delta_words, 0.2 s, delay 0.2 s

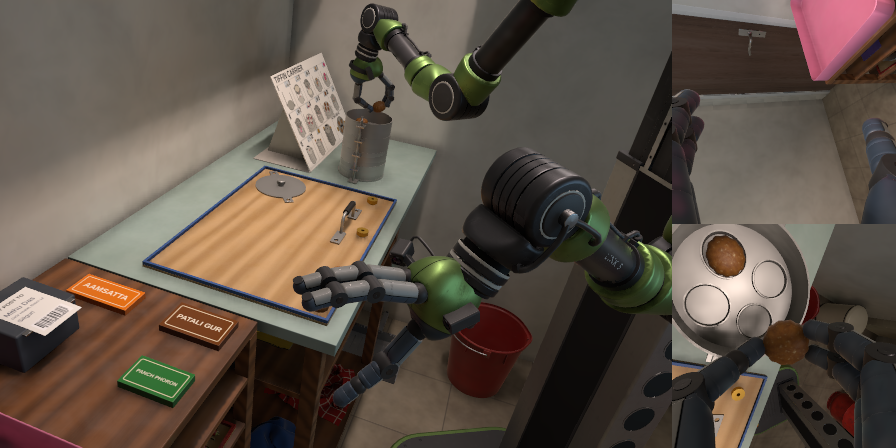R 171 430 1475, 43 87 24, 87 -47 16, 30, tips 0 -24 145, 12 23 146, -12 24 147. L 37 339 368, -87 34 -36, 31 94 13, 126, tips 0 75 145, 12 -74 147, -12 -74 147. Base. Camera 663, 6 49 87, 99 -12 0

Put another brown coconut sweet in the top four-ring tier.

R right 10 down 12 away 55 tipaway 2 cw 3 tipright 2 close 15t500507498i500494498m500494499 L tipaway 0 B500500500
